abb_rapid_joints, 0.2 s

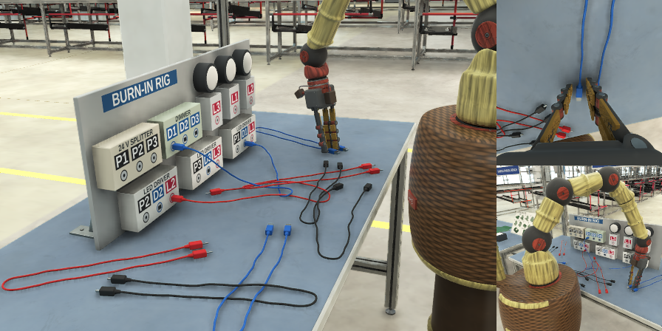R joints 55 32 38 80 -3 42 172, 332 -444 25, -15 14 -98, -69 -72 0, 30. Torso joints 274. Camera 572 1162 558, 1 -94 -35, -100 1 -4
MoveAbsJ [54.7,32.0,37.5,79.9,-3.4,42.0,171.7], vmax, fine, tool0;
g_MoveTo 29.8;
Set_torso [273.8];

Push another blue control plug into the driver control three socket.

MoveAbsJ [54.6,32.2,37.5,79.7,-3.4,42.0,171.7], vmax, fine, tool0;
